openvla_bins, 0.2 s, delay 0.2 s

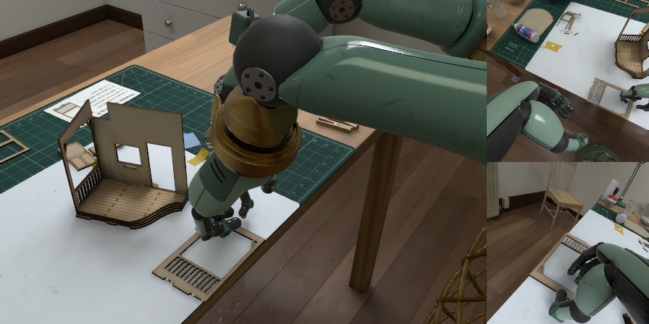R -10 94 761, 30 88 37, -58 48 -66, 15, tips 14 20 90, 14 59 92, 5 37 63. L 4 37 489, 36 28 89, 78 -62 -13, 34, tips 13 -16 105, 18 -63 105, 4 -62 105. Camera 543, 0 -81 -59

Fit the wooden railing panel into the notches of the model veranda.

128 132 131 128 128 128 48 128 128 128 128 128 128 128 128 128 128 128 128 128 128 128 106 128 128 128 128 128 128 128 128 128
